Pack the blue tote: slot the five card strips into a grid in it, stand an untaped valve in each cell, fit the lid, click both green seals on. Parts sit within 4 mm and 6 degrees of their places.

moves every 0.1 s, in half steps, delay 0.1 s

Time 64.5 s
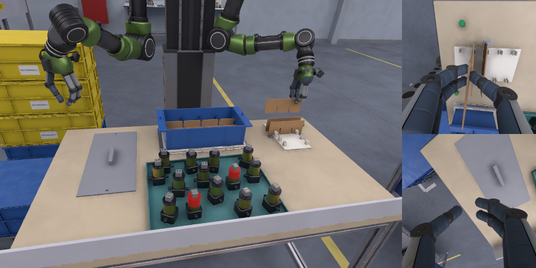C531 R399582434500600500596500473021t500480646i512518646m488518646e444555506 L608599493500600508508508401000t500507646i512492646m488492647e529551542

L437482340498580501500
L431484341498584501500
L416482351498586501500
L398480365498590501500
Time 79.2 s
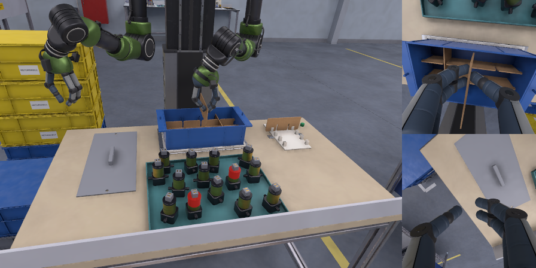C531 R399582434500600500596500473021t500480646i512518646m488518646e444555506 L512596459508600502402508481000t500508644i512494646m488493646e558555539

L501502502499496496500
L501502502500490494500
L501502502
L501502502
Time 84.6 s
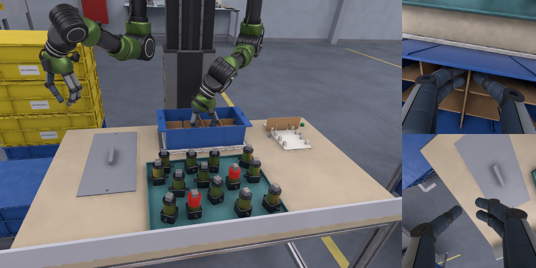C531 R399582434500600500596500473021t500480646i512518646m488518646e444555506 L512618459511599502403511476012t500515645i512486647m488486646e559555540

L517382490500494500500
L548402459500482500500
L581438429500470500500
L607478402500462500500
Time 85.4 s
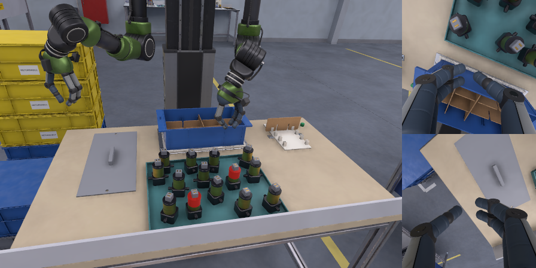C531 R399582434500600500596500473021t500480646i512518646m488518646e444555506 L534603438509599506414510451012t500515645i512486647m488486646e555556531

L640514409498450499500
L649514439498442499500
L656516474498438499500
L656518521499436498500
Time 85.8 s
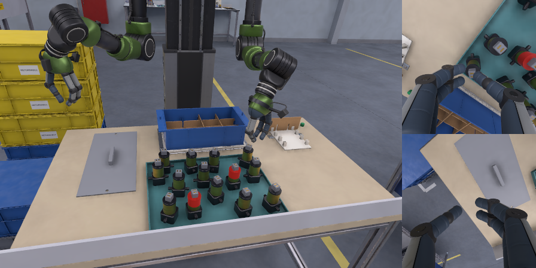C531 R399582434500600500596500473021t500480646i512518646m488518646e444555506 L556605425506600508431510428012t500515645i512486647m488486646e555555519

L649518561499436498500
L634516594499438498500
L620516617498442499500
L605514632498448499500
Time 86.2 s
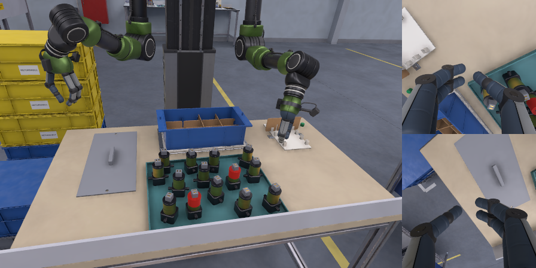C531 R399582434500600500596500473021t500480646i512518646m488518646e444555506 L581608436503600509463509408012t500515645i512486647m488486646e556556528

L595514641499452498500
L585512647499456498500
L577512651501458498500
L572512656501460498500
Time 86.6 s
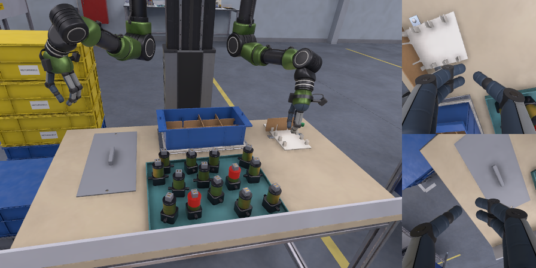C531 R399582434500600500596500473021t500480646i512518646m488518646e444555506 L596609458501600508487508401012t500515645i512486647m488486646e547555541

L570510657501460498500
L566510656501462498500
L563510651501464498500
L552510632501470498500
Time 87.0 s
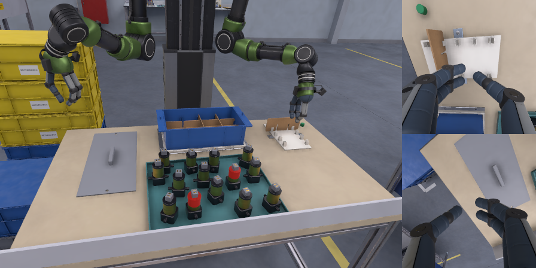C531 R399582434500600500596500473021t500480646i512518646m488518646e444555506 L607611482499600507508508401012t500515645i512486647m488486646e535552544

L540508606502476499500
L523504568
L513502537502492501500
hold
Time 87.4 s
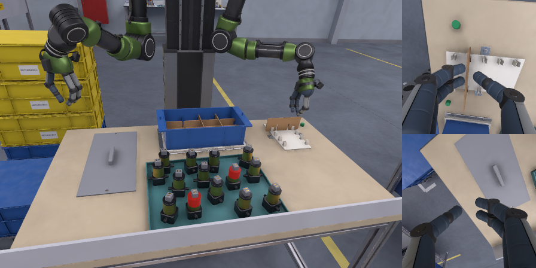C531 R399582434500600500596500473021t500480646i512518646m488518646e444555506 L612612495499600508519508402012t500515645i512486647m488486646e530552540

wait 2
L499500502
L499508502t500505500i500495500m500495500
L501520502
L503532503
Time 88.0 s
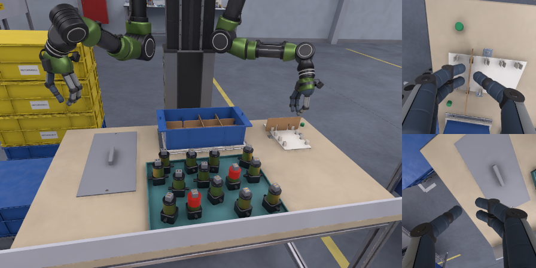C531 R399582434500600500596500473021t500480646i512518646m488518646e444555506 L612612495498600508519508402014t500516645i512485647m488486646e530552540

L504540501
L502542501
L499536502
L499528502
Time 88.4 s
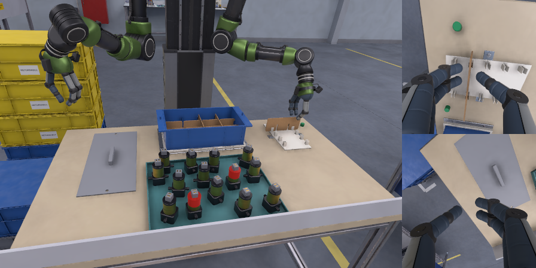C531 R399582434500600500596500473021t500480646i512518646m488518646e444555506 L613618495498600508519508402022t500520645i512481647m488482646e531552540

hold
hold
hold
hold
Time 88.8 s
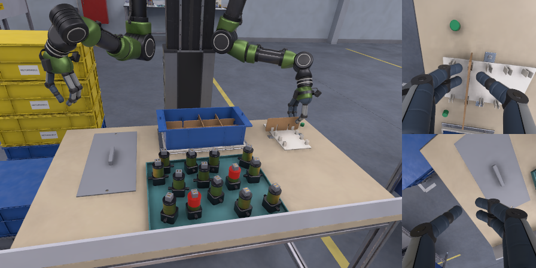C531 R399582434500600500596500473021t500480646i512518646m488518646e444555506 L613621495498600508519508402022t500520645i512481647m488482646e531552540

Lt500496500i500505500m500504500
hold
Lt500496500i500506500m500504500
Lt500495500i500506500m500504500
Li500506499m500504500
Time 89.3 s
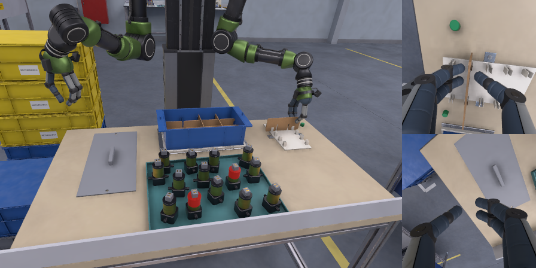C531 R399582434500600500596500473021t500480646i512518646m488518646e444555506 L613621495498600508519508402014t500516645i512486647m488485646e531552540

Lt500496500i500506499m500504500
Lt500495500i500505500m500504500
Li500504500m500504500
Lt500495500i500504500m500505500
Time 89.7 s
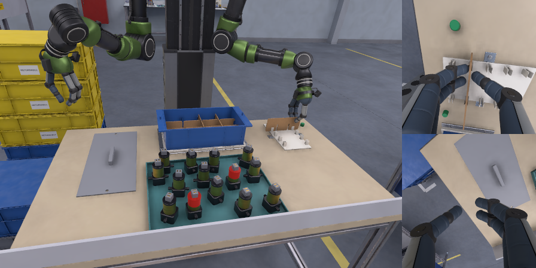C531 R399582434500600500596500473021t500480646i512518646m488518646e444555506 L613621495498600508519508402003t500511645i512492647m488490646e531552540

Lt500501500i500500499m500505500
Lt500499500i500501500m500501500
Lt500494497i500505498m500503498
Lt500488495i500509497m500505497
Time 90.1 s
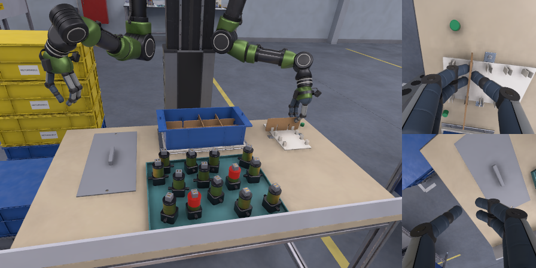C531 R399582434500600500596500473021t500480646i512518646m488518646e444555506 L613621495498600508519508402001t500511646i512493647m488493647e531552540

Lt500486493i500511495m500508496
L499496502t500488494
L499478502m500509496
L499454502
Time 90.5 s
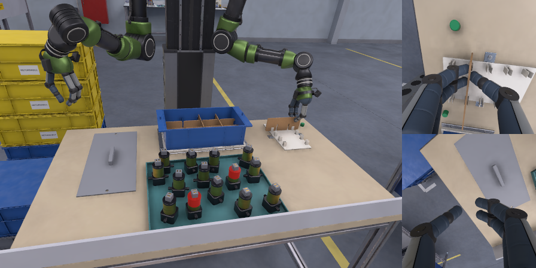C531 R399582434500600500596500473021t500480646i512518646m488518646e444555506 L613621495498600508519508402000t500508645i512493647m488493646e531552540

L501420502
L504392499
L524370488
L549366472
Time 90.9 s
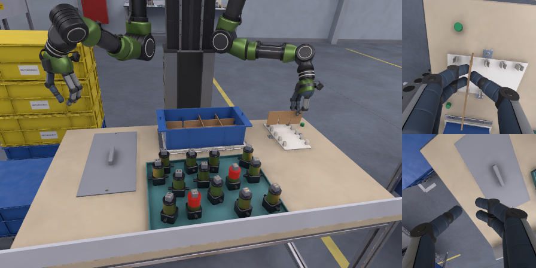C531 R399582434500600500596500473021t500480646i512518646m488518646e444555506 L613611495499600508519508402000t500508645i512494647m488493646e530552540

L586394451
L616432432500500500500
L638466419
L648486411
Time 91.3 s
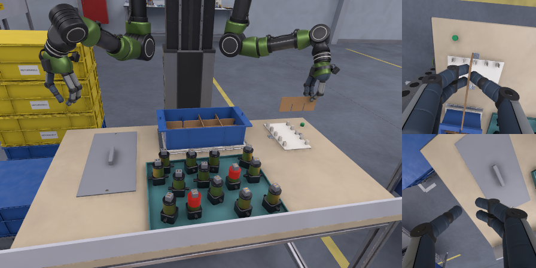C531 R399582434500600500596500473021t500480646i512518646m488518646e444555506 L626593487499600508519508402000t500508645i512494647m488493646e550555532

L650494410
L640496409500504500500
L591496408498516499500
L526496412499530498500
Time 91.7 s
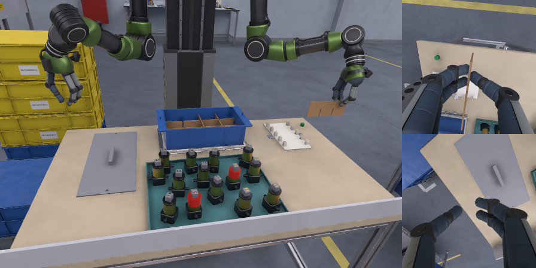C531 R400582434500600500596500473021t500480646i512518646m488518646e444555506 L649592473498600509518509402000t500508645i512494647m488493646e573553521

L445496434499540498500
L381496458499544498500
L340496480498546499500
L325494490498546499500
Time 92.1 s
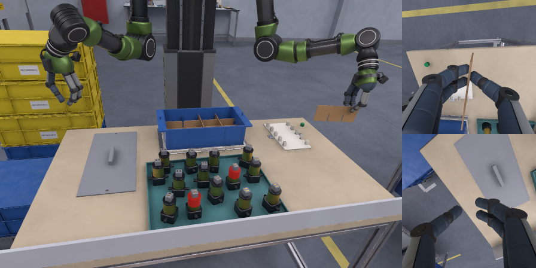C531 R400582434500600500596500473021t500480646i512518646m488518646e444555506 L642592462501600508498508400000t500508645i512494647m488493646e569554521

L321496495500546500500
L323496496499546502500
L323498496499546502500
L323498496499546502500
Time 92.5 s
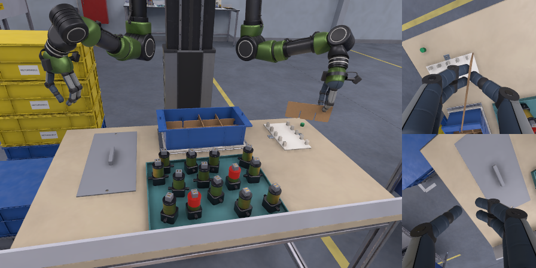C531 R399582434500600500596500473021t500480646i512518646m488518646e444555506 L614591460503600508473508404000t500508645i512494646m488493646e554556531

L323498496499546502500
L323498496499546502500
L323496496499546502500
L323498496499546502500
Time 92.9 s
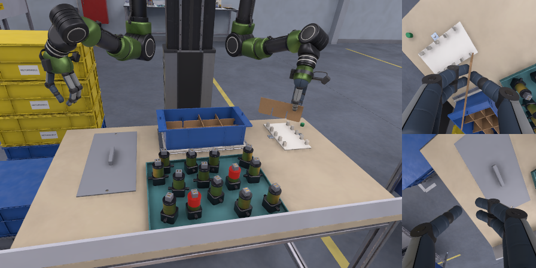C531 R399582434500600500596500473021t500480646i512518646m488518646e444555506 L590591459505600507452509412000t500508645i512494646m488493646e548555540

L323498496499546502500
L323498496499546502500
L324498494499546504500
L323498496501546504500
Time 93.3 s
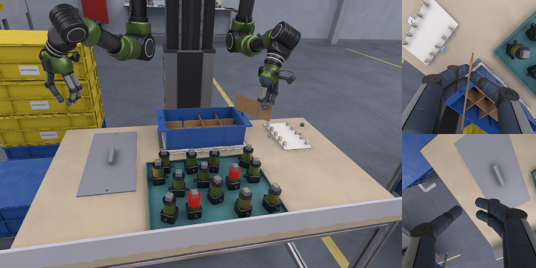C531 R399582434500600500596500473021t500480646i512518646m488518646e444555506 L558591458508600505430509430000t500508645i512494646m488493646e552553550

L321498495501546504500
L321498495501546502500
L322498494499546502500
L322498494499546502500
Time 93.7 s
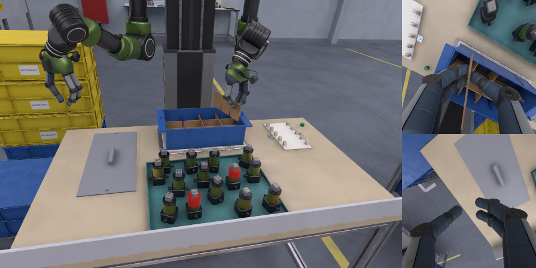C531 R399582434500600500596500473021t500480646i512518646m488518646e444555506 L531590457508600504414509450000t500508645i512494646m488493646e558554544

L322502494499546504500
L329508496499544504500
L360524498501536504500
L399538500501526502500
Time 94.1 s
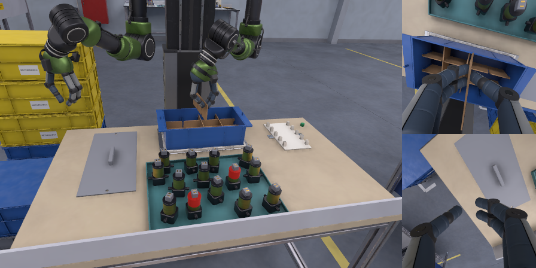C531 R399582434500600500596500473021t500480646i512518646m488518646e444555506 L503591455509600502404509472000t500508645i512494646m488493646e555556531

L442534499t500490496i500511495
L473522501
hold
hold
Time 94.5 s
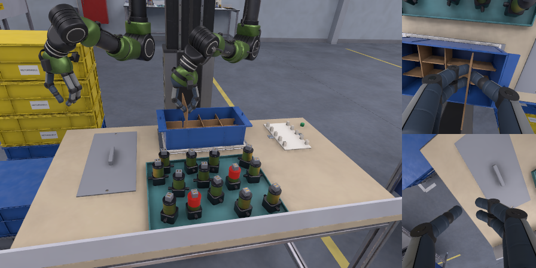C531 R399582434500600500596500473021t500480646i512518646m488518646e444555506 L493596455509600502402509481000t500509645i512494646m488493646e553556528

hold
hold
L503500503498496499500
L503502503498494499500
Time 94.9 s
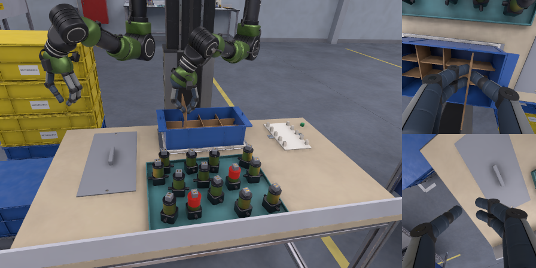C531 R399582434500600500596500473021t500480646i512518646m488518646e444555506 L493596455508600502402508480000t500509645i512494646m488493646e553556528

L503502503498494499500
hold
L503506503
L503514503
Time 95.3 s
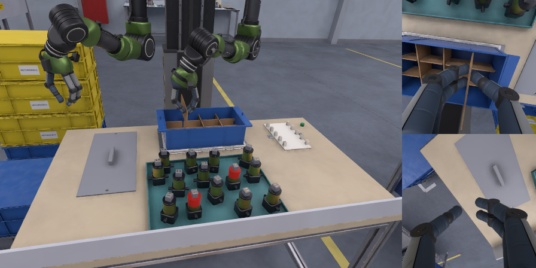C531 R399582434500600500596500473021t500480646i512518646m488518646e444555506 L493597455508600501403508478000t500509645i512494646m488493646e554556529

L501526502
L501534502
L501536504
L501532504
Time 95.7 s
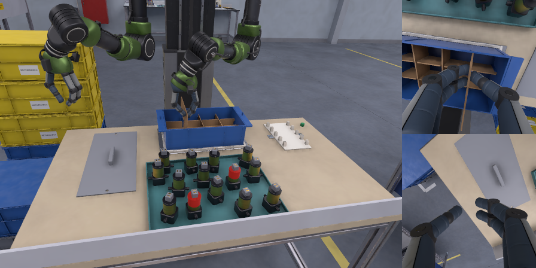C531 R399582434500600500596500473021t500480646i512518646m488518646e444555506 L493602455508600501403509478000t500509645i512494646m488493646e554556530

L501526502
L501520502
L501516502
L501514502
